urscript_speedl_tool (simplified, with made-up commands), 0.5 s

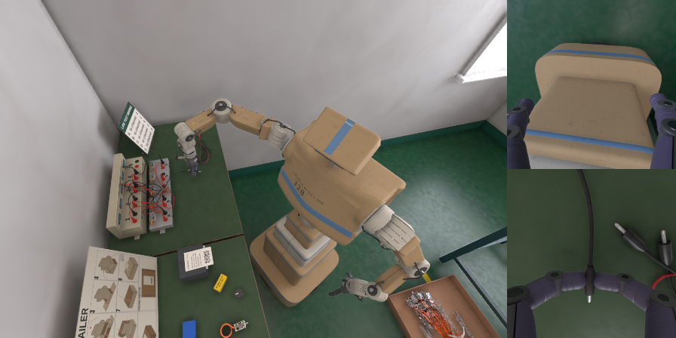R -300 1061 780, 2 100 -3, 0 3 100, 6, tips 0 -13 129, 0 10 129. L 501 1388 278, -4 96 26, -73 15 -66, 126, tips 0 75 146, 0 -74 147. Base. Camera 1890, 2 80 61, 100 -2 0

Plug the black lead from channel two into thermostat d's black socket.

right: speedl(in_tool([0.041, -0.007, -0.055, 0.18, 0.52, -0.05]), a=5)
right: rq_move(255)
right: set_thumb([0.000, 0.022, -0.013])
right: set_index([0.000, -0.032, -0.025])
left: speedl(in_tool([0.000, 0.000, 0.000, 0.00, 0.00, 0.00]), a=5)
left: rq_move(0)
left: set_thumb([0.000, 0.000, 0.000])
left: set_index([0.000, 0.000, 0.000])
set_base([0.000, 0.000, 0.000])
